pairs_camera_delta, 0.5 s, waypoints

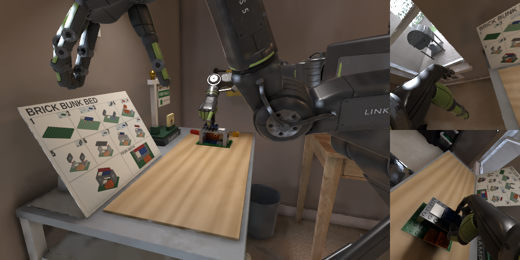R 74 -17 1003, -1 97 25, -33 24 -91, 16, tips 17 26 107, 17 68 108, 6 45 63, -10 43 56, -22 42 51. L -101 -70 293, 0 96 27, 100 -3 9, 96, tips 15 12 123, 21 -106 124, 4 -106 125, -13 -107 122, -28 -104 102. Base. Camera 348, 0 -96 -27

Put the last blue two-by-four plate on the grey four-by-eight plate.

R: position x=-1 y=+6 z=+0 rotation rx=+0.4 ry=-0.1 rz=-0.1 grip=-15 thumb thumb_x=+0 thumb_y=+12 thumb_z=-5 index index_x=+2 index_y=-12 index_z=-5 middle middle_x=+0 middle_y=+0 middle_z=+1 ring ring_x=+0 ring_y=+0 ring_z=+0 little little_x=+1 little_y=-1 little_z=+1 | L: position x=+0 y=+0 z=+0 rotation rx=+0.1 ry=+0.0 rz=+0.0 | base forward=+0 left=+0 turn_left=+0.0
